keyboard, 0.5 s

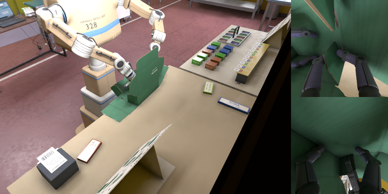R -15 813 1058, 49 84 23, -42 0 91, 84, tips 0 -49 146, 0 51 146. L 44 809 1128, -5 94 -35, 66 30 69, 0, tips 0 0 140, 0 -12 147. Base. Camera 831, 0 64 77, 100 1 0

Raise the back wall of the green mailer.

R> a13 r45 w1 z29 thumb 0 -17 1 index 0 18 0 L> d1 f1 s1
